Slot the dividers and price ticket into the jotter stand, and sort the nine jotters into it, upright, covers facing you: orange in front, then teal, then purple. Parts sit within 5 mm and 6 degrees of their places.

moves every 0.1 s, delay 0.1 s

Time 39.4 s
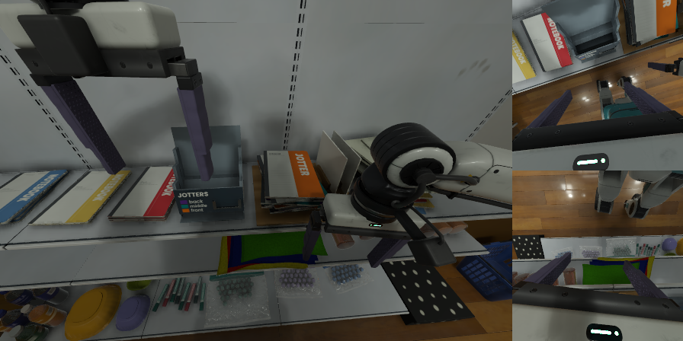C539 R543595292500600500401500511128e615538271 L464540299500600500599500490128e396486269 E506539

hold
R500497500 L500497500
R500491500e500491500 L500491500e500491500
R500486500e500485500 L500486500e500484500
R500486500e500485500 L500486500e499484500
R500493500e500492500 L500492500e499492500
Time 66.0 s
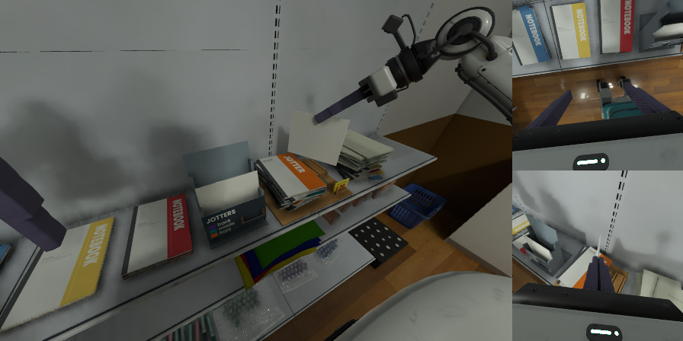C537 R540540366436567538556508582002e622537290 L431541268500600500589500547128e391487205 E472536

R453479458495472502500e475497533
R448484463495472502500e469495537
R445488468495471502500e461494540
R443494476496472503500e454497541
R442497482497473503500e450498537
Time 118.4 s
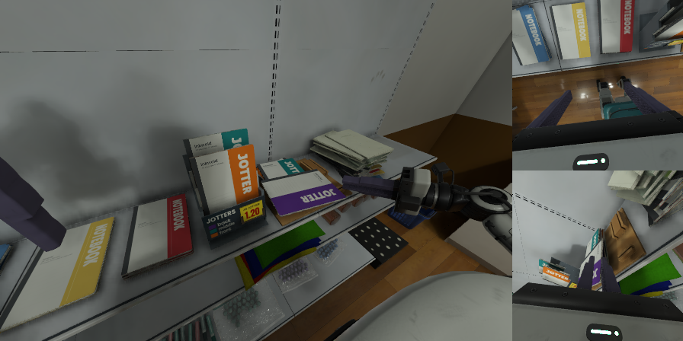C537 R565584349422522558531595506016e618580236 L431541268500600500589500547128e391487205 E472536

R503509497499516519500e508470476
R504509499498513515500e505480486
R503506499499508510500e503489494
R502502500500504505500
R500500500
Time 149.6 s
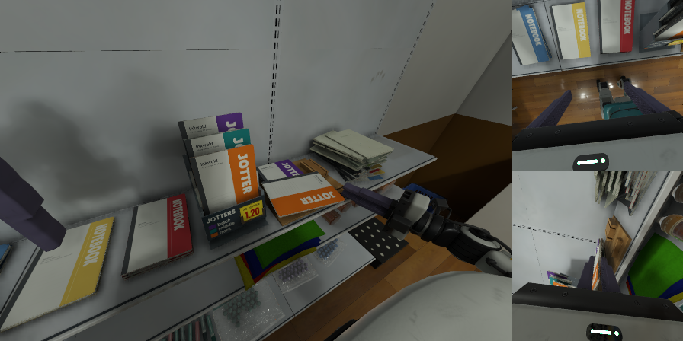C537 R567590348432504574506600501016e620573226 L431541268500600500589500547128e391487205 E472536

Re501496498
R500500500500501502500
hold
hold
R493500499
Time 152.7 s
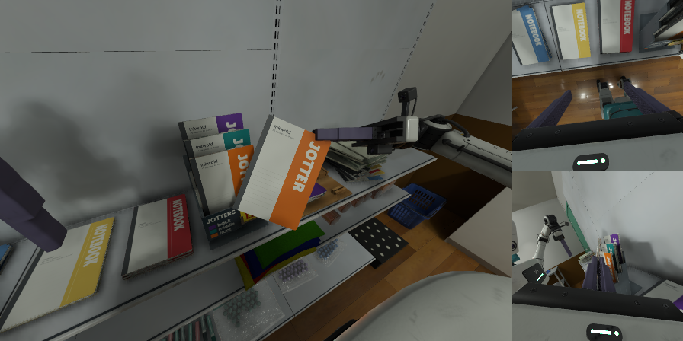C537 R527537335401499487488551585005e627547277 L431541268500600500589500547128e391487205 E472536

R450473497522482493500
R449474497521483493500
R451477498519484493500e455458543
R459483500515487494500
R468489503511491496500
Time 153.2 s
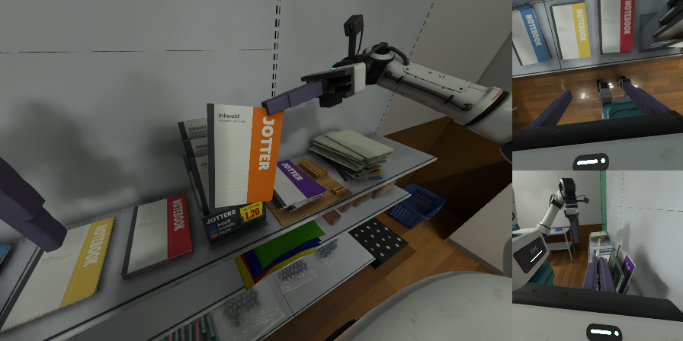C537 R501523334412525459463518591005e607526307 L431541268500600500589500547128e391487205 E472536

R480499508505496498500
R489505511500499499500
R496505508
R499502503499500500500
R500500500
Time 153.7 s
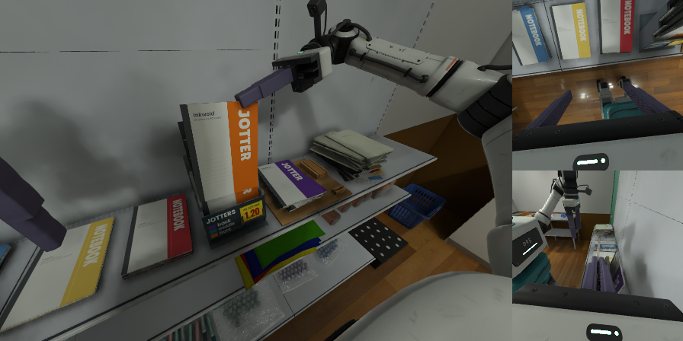C537 R490522337418534454455512589005e594519315 L431541268500600500589500546128e391487205 E472536

hold
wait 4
R501500500
hold
hold
hold
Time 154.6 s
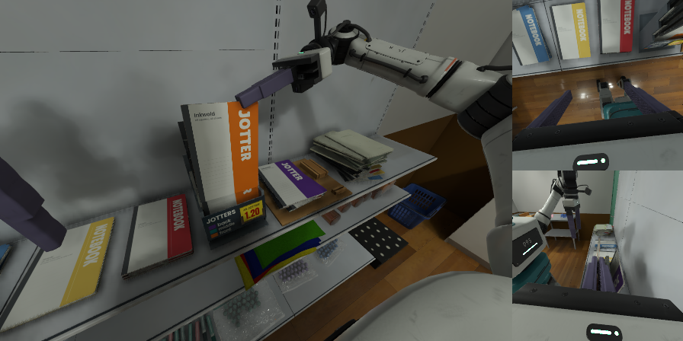C537 R490522338418534454455513589005e595519315 L431541268500600500589500547128e391487205 E472536

R500504501
R499509502499500500500
R500510501
R501509499
R503505500
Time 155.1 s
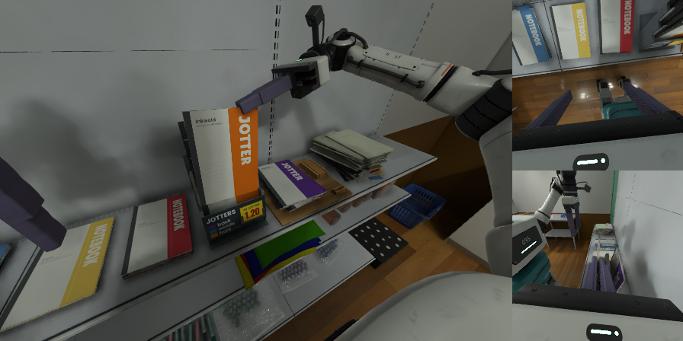C537 R490526338418533454455513588005e595520315 L431541268500600500589500547128e391487205 E472536

R505502502
R501502500501500499500
R495504497502500497500
R493506495502500496500
R495511495502499496500
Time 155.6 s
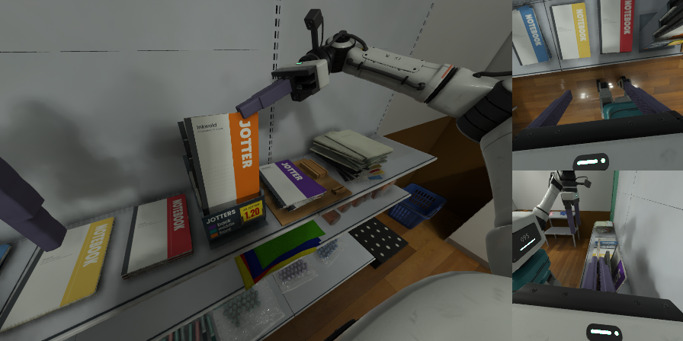C537 R490528337419536454456513589005e595521315 L431541268500600500589500547128e391487205 E472536

R498518495
R501526494e508508497
R503531494e511509495
R503532494
R502525495
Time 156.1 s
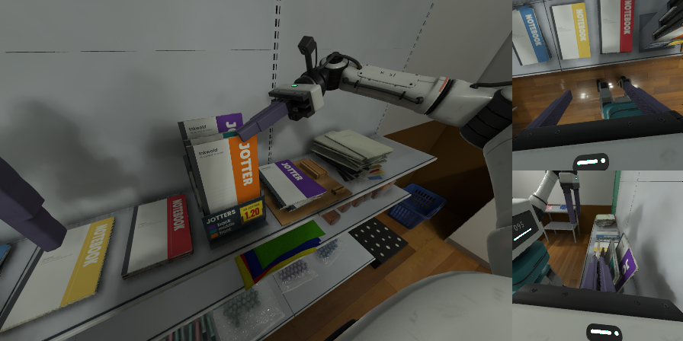C537 R490541334420539454455513589005e598523314 L431541268500600500589500546128e391487205 E472536

R502516496
R501507498
R501502499
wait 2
R500500500499500500510
R500500500500500500508
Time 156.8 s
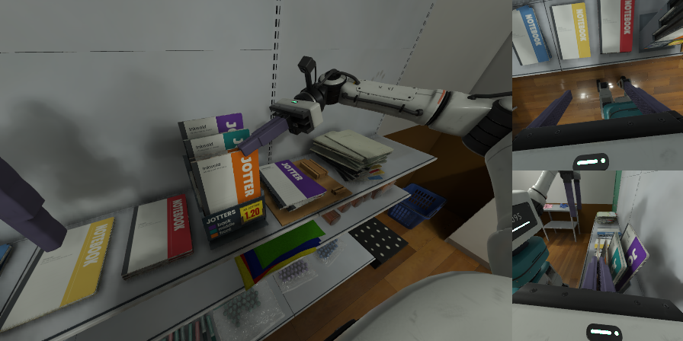C537 R490547333420539454455513589005e600526313 L431541268500600500589500547128e391487205 E472536

R500500500500500500500
hold
R502495502
R505486504
R515483507503500495500
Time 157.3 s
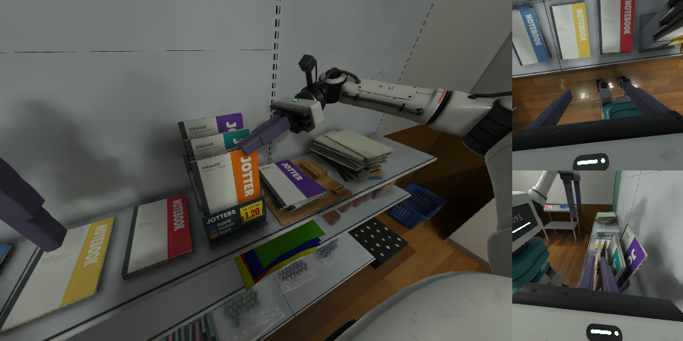C537 R491545333420539454455513589013e600526313 L431541268500600500589500547128e391487205 E472536

R530488510508500487500
R539500514513500480540e501481494
R541515519515500476540e497480496
R536532524515499473540
R529547528515499472540
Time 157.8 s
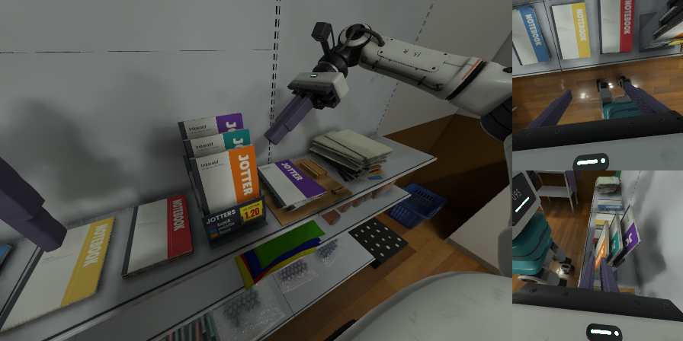C537 R509545341437569465459509591013e600519311 L431541268500600500589500547128e391487205 E472536

R525555531516499472540
R523556531516499473540e483490507
R521554530516499474540
R519553530515499475540
R514546525513500479540
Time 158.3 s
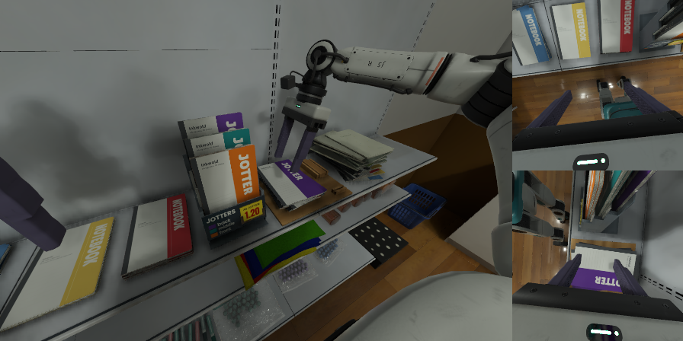C537 R521574357480597488461503592089e592514315 L431541268500600500589500547128e391487205 E472536

R510533518509500485531
R506519510506500491500
R502508504
hold
hold
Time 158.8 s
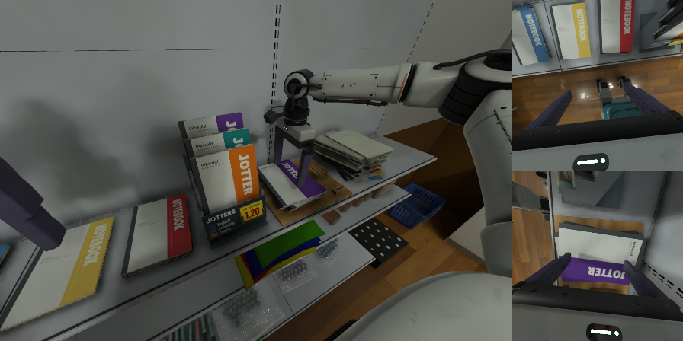C537 R525586364500600500461500592128e585513318 L431541268500600500589500546128e391487205 E472536

R501506501
R501511502
R501513501
R500511501
R500509500
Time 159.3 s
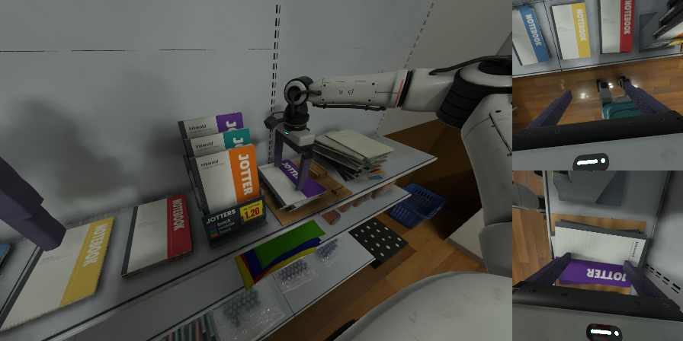C537 R526591365500600500461500592128e585515319 L431541268500600500589500547128e391487205 E472536

R500507500500501500500
R501504499500505500500
R502504497500510500500
R504504494500517500500e508507499
R507504493500523500500e511509498
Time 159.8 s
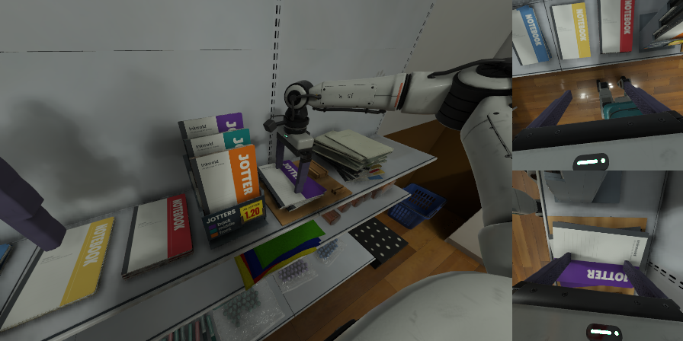C537 R526592364500600500470500595127e585516319 L431541268500600500589500547128e391487205 E472536

R508504492500527500500
R508504491500528500500
R508504491500529500500
R508504491500529500500
R508504491500529500500
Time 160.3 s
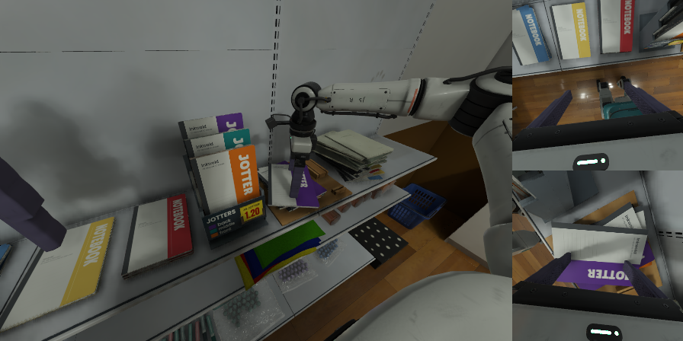C537 R530592360500600500519500598127e591518317 L431541268500600500589500547128e391487205 E472536

R508504491500529500500e510507496
R507504491500528500500
R505504490499528499500
R504504489499529499500
R504504489500529500500
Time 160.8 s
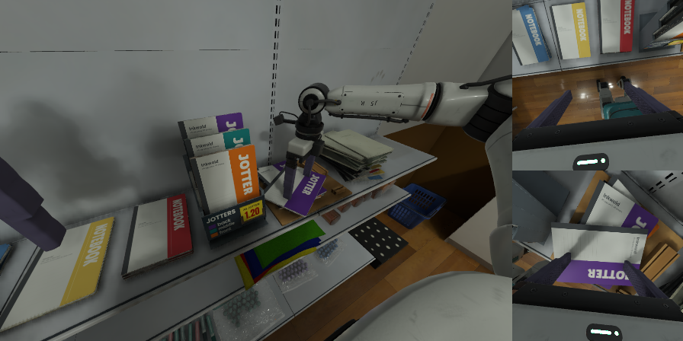C537 R533592355500600500565500576127e596520315 L431541268500600500589500547128e391487205 E472536

R504504489500529500500
R504504489499528500500
R504504489499527500500
R504504490500525500500
R503504492499520499500e502498498
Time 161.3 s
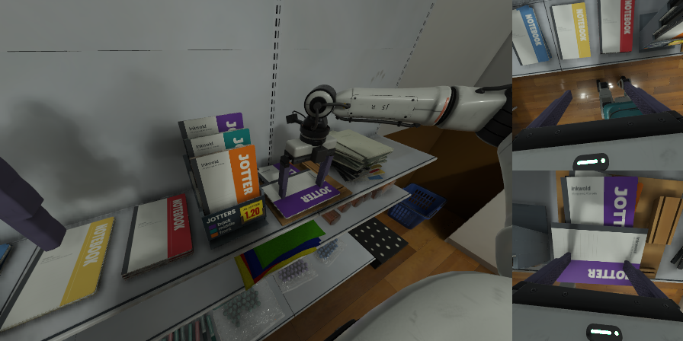C537 R535592349500600501594500535128e600521312 L431541268500600500589500547128e391487205 E472536

R502504494499513500500
R501504497499507500500
hold
hold
R503496500500502502460
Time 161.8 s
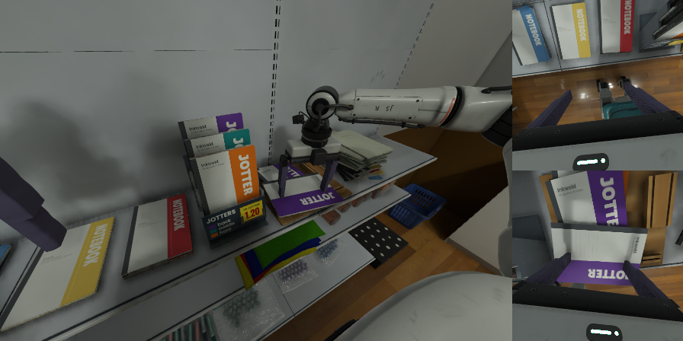C537 R535592347500600500598500519128e601521311 L431541268500600500589500547128e391487205 E472536

R506488500501503505460
R513482501504506512460
R519481501506510518500
R523484502507512522460
R524487503507512524460
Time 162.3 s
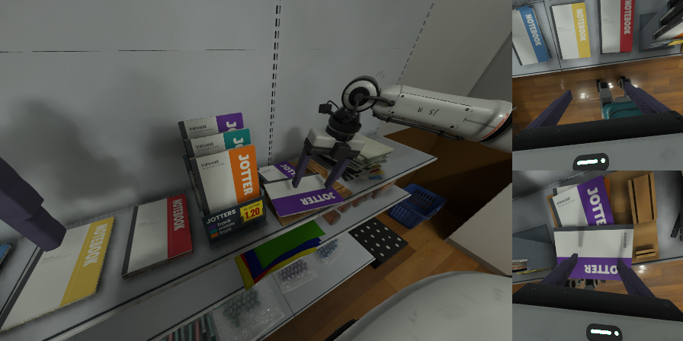C537 R541585348479597508598520508088e613529301 L431541268500600500589500547128e391487205 E472536

R523491503508512524460
R523495502508512524460e517562446
R523499501507512524460e507562445
R522502502507512524468e498558445
R522505502508512524500e489553446
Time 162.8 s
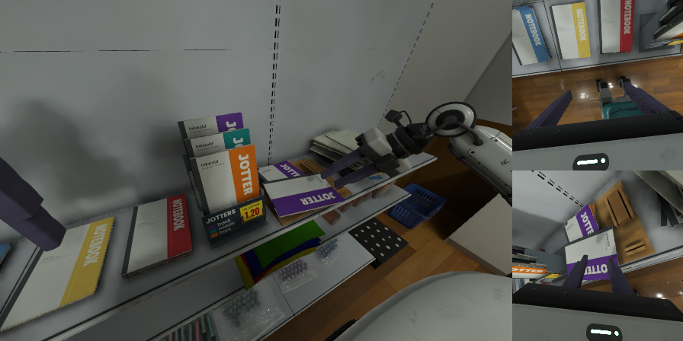C537 R554581349442576531578562494048e626561272 L431541268500600500589500547128e391487205 E472536

R522506502508512525500e481551448
R520507502507512525500e479541450
R517510501507512524500e481526451
R513511500507512524500e485513452
R509511499508511524500e498488454
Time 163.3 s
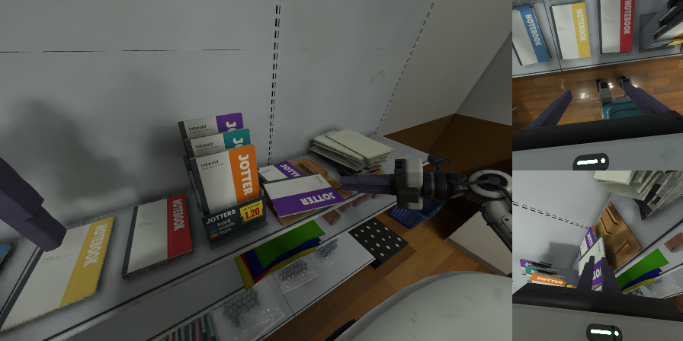C537 R565585350425537555540591492016e617584244 L431541268500600500589500547128e391487205 E472536

R507512499508511523500e509470462
R507515499506511521500e510472476
R506513500504509516500e505485488
R503508500503507510500e502493495
R501504500502503505500e500498498
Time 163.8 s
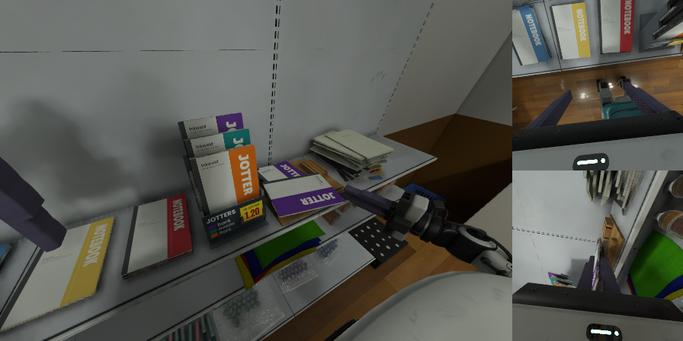C537 R568592349430503571503600499016e619576228 L431541268500600500589500547128e391487205 E472536

R499501499501501502500
hold
hold
hold
hold
R494499499e504495502
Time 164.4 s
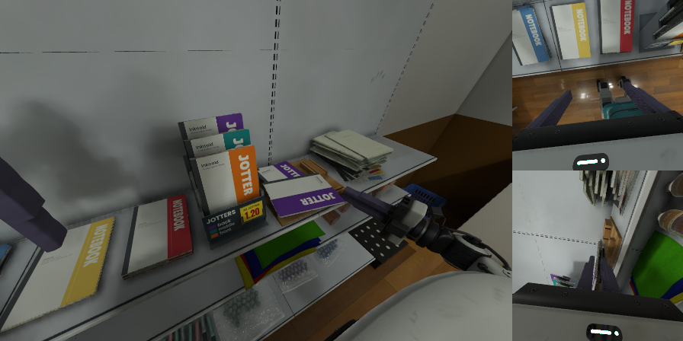C537 R568593349431500573500600500016e618576227 L431541268500600500589500547128e391487205 E472536

R487500499e506492503
R485500498e505492503
R486500498500500500484e504493503
R492501499
hold
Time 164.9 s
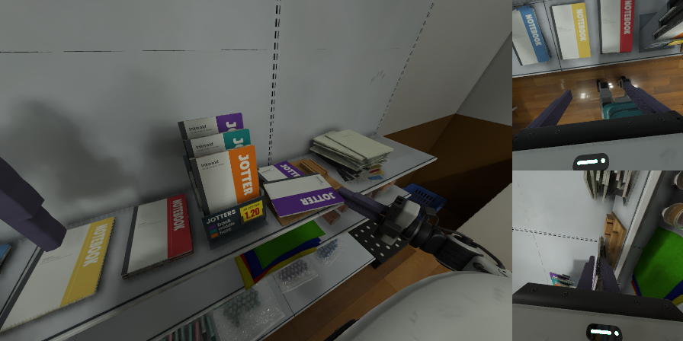C537 R562593348431500573500600500016e621572228 L431541268500600500589500546128e391487205 E472536

R500500500
hold
hold
R500498500
R500489500e505490501
R500477499501499500500e510480502
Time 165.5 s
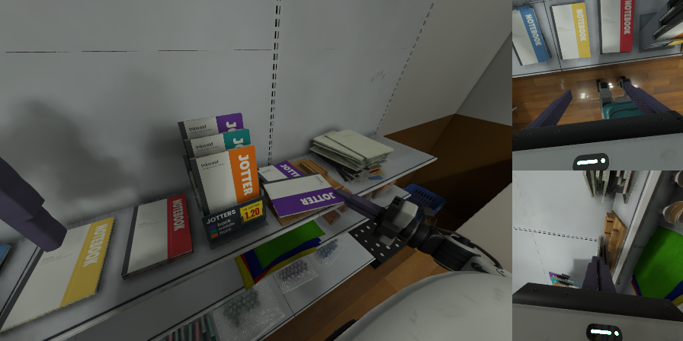C537 R562593348431500573500600500005e621572228 L431541268500600500589500547128e391487205 E472536

R501464497505495498500e512474506
R503453496511490497500e511476509
R503444495517485496500
R501440493521483494500
R494439493523482493500
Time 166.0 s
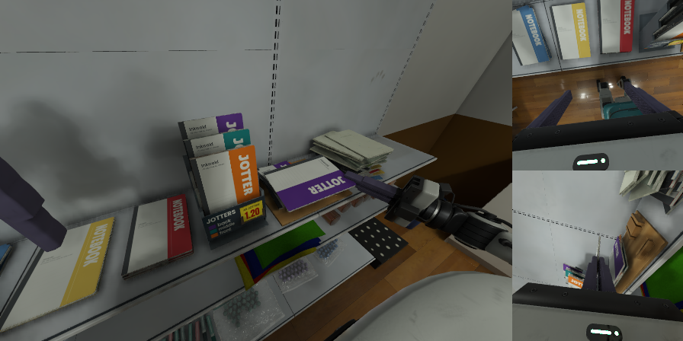C537 R563572347421495561505599515005e627560233 L431541268500600500589500546128e391487205 E472536

R486440493524481493500
R477443494524481494500
R470446495523482494500
R465450496522483493500e501492549
R461453497522484493500e497489554
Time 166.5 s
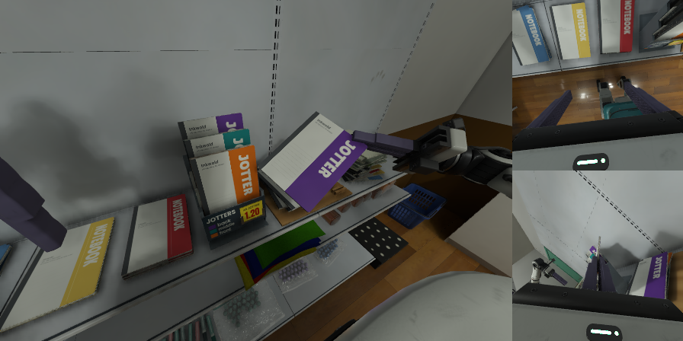C537 R553540343404489525505582557005e630555252 L431541268500600500589500547128e391487205 E472536

R459456498521484494500e493483556
R457458498520484494500
R457459498520485494500
R457460499520486494500
R456461501519486493500
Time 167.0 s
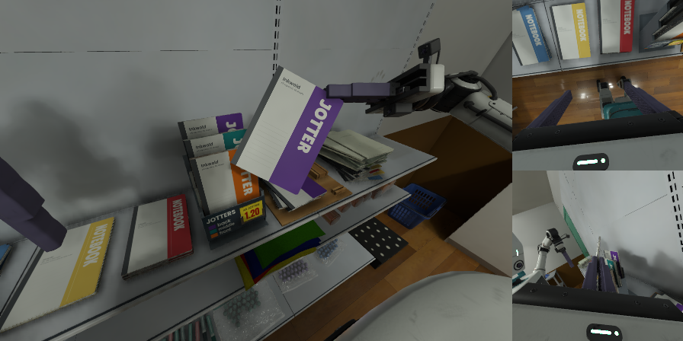C537 R531517341400500491492553585005e625544283 L431541268500600500589500547128e391487205 E472536

R455462502519486493500
R454463503519486494500
R454465504519487495500
R453467505519487494500e440453532
R453468506519488494500
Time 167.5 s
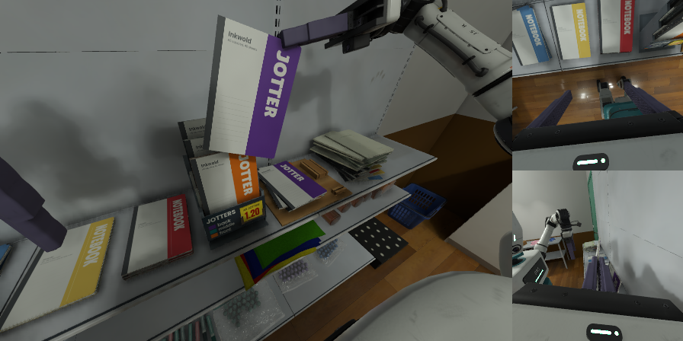C537 R507496343408522468472521594005e602521310 L431541268500600500589500547128e391487205 E472536

R458473507517490495500
R464479507513491496500
R475490508508494497500
R484501510
R494505509501500500500
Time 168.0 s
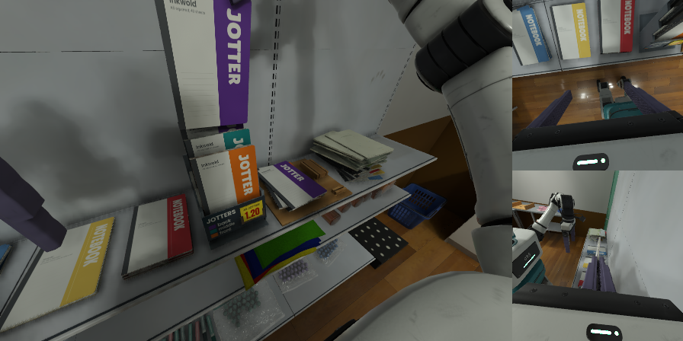C537 R486484346418541459455499589005e566500318 L431541268500600500589500547128e392487205 E472536

R499503505
hold
hold
hold
hold
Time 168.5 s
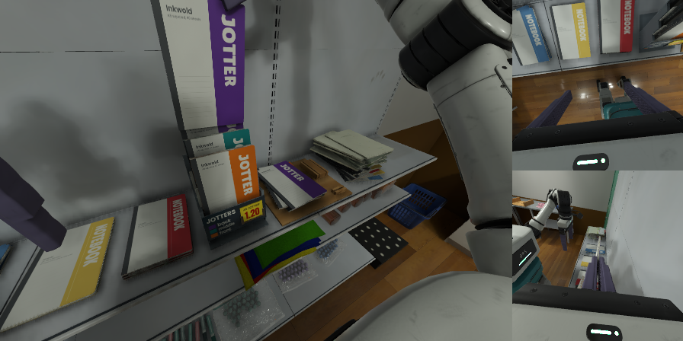C537 R484485349418542460455499589005e562500319 L431541268500600500589500547128e391487205 E472536

R498505504498500500500
R496512507496500499500
R496522507495500499500
R498529504495500498500
R500532502495500498500
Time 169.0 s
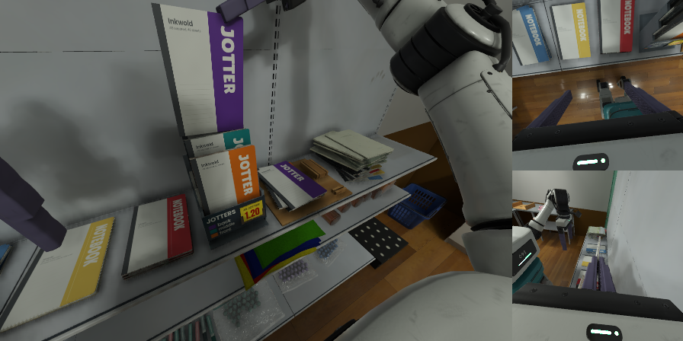C537 R483491351419541458455503589005e562503320 L431541268500600500589500547128e392487205 E472536

R500533502496500498500
R499532502496500498500
R500529501496500498500e512511502
R501522499
R502514498
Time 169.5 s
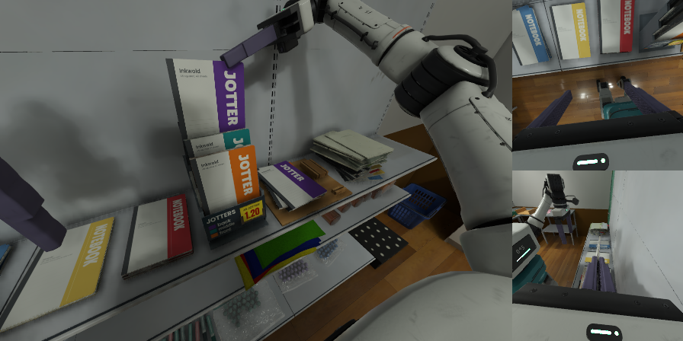C537 R483508352420540454455513589005e570512323 L431541268500600500589500547128e391487205 E472536

R503507500
R504502502
R501502500501500498500
R496503497502500496500
R493506495502499496500
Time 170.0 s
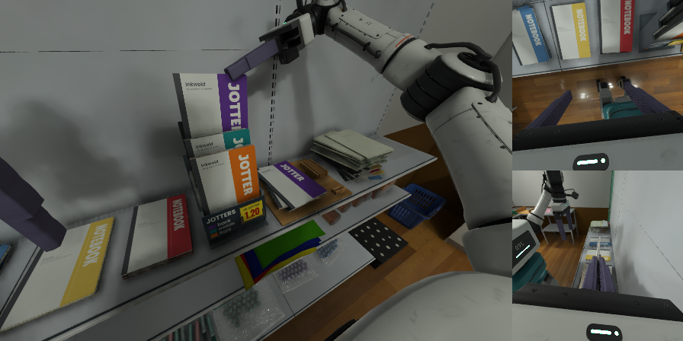C537 R484512352421541455456513589005e573514323 L431541268500600500589500547128e391487205 E472536

R494511495501499497500
R498519494
R502526494
R503530494500500500500
R503531494
